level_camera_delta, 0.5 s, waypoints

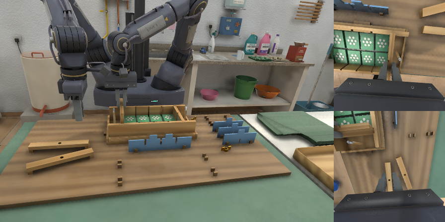R -248 311 572, 0 100 0, 22 0 -98, 17. L -148 329 717, 0 100 0, -98 0 -22, 11. Base. Camera 452, 3 43 90, 100 -7 0

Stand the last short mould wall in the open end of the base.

R500500500 L500513500500500500489 B500500500
